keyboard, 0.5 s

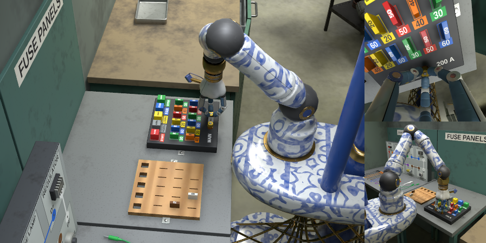R 114 1154 1311, 1 100 0, 84 0 54, 12, tips 0 -14 146, 12 7 146, -12 7 146. Base. Camera 1212, 1 68 74, 100 -1 0

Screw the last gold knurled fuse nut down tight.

> d1 f3 e38 z2 thumb 0 9 -6 index -11 -6 -10 middle 11 -6 -11
